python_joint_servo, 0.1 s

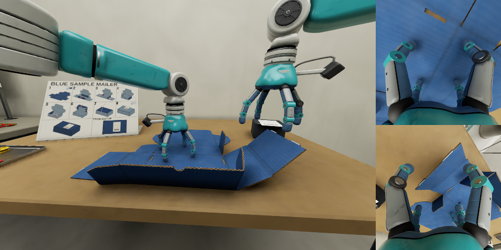R joints 94 57 -78 98 101 -88 -26, 483 -207 140, -1 0 -100, 8 100 0, 117, tips 0 -65 124, 65 0 124, 0 65 124, -65 0 124. L joints 91 17 -86 50 97 -79 -65, 566 41 16, 0 0 -100, 44 90 0, 109, tips 0 62 123, 59 0 123, 0 -60 123, -60 0 124. Torso joints 365. Base. Head 0 14. Camera 171 0 206, 97 0 -25, 0 -100 0
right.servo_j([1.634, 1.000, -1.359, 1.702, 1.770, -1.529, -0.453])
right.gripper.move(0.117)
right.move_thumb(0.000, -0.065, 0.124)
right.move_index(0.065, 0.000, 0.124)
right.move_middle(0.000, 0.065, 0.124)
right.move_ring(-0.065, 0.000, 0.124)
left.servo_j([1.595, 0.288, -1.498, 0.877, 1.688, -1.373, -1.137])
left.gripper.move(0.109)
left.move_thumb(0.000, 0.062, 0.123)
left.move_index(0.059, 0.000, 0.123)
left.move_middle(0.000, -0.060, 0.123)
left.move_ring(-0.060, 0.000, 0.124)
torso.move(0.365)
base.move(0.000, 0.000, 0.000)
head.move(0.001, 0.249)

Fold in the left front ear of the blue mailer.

right.servo_j([1.653, 0.879, -1.358, 1.606, 1.757, -1.536, -0.424])
right.gripper.move(0.102)
right.move_thumb(0.000, -0.057, 0.123)
right.move_index(0.054, 0.000, 0.122)
right.move_middle(0.000, 0.056, 0.123)
right.move_ring(-0.056, 0.000, 0.123)
left.servo_j([1.640, 0.346, -1.462, 0.947, 1.703, -1.426, -1.108])
left.gripper.move(0.113)
left.move_thumb(0.000, 0.063, 0.123)
left.move_index(0.062, 0.000, 0.124)
left.move_middle(0.000, -0.063, 0.123)
left.move_ring(-0.062, 0.000, 0.124)
